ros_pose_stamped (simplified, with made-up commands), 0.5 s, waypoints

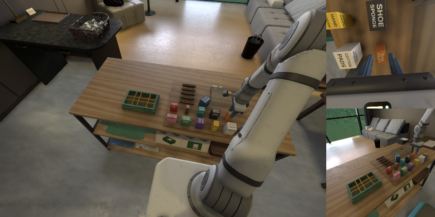R 509 -149 85, 0 0 -100, 100 -1 0, 36. Base. Camera -5 163 770, 56 11 -82, 19 -98 0
pose: {position: {x: 0.5091, y: -0.1486, z: 0.0853}, orientation: {x: -0.711, y: -0.703, z: 0.000, w: 0.001}}
gripper: {position: 0.0364}
base: {forward: 0.0000, left: 0.0000, turn_left: 0.000}

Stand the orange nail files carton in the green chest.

pose: {position: {x: 0.5095, y: -0.1486, z: 0.0769}, orientation: {x: -0.712, y: -0.702, z: 0.000, w: 0.001}}
base: {forward: -0.0001, left: 0.0000, turn_left: 0.000}
